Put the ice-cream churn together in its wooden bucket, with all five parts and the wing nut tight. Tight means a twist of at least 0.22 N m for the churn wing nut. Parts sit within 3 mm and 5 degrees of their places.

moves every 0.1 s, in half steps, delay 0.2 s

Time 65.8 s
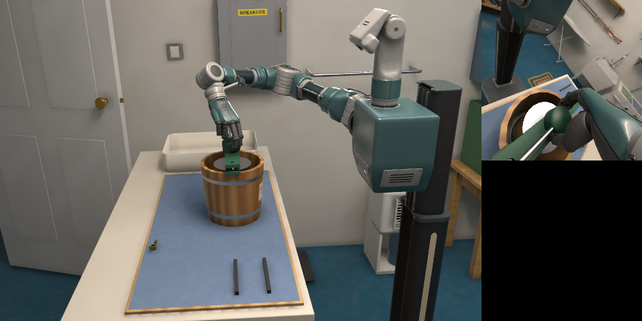C523 R485624580499600500547501412047t515516624i525578625m507578625r490542556l478541551e535589647

R502506498
R502506498
R502506498
R502508498
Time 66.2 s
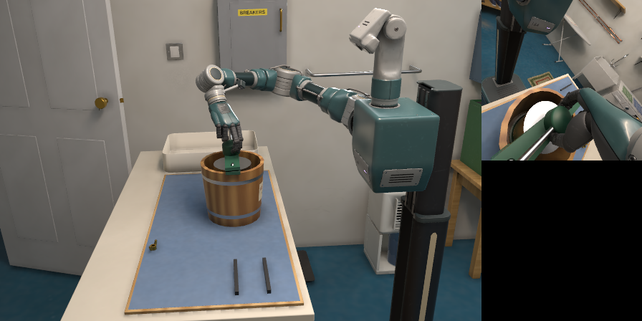C523 R485626580499600500547501412047t515516624i524578625m507578625r490543556l478541551e535589648

R502508498
hold
hold
R500506498t502524495i498488498m500489498
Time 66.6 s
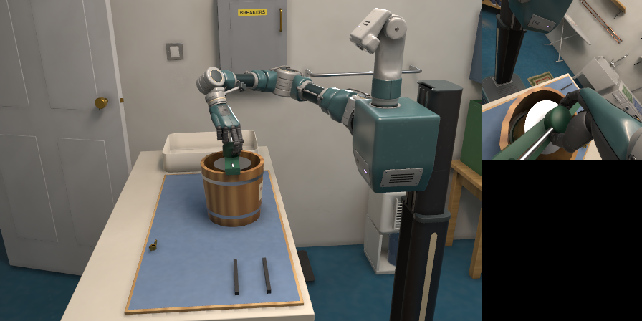C523 R486627581499600500547501412047t515516624i524578625m507578625r489543556l478541551e535590648

R500504498t500501500i500499500m500499500
R502500498t500499500i500501500m500501500
R502494498t500499500i500501500m500501500
R502474498t500499500i500502500m500502500
R503456497t500498500i500502500m500502500
R501452496500504502500t500492499i499508500m500508500r500498503l500499501e501478496
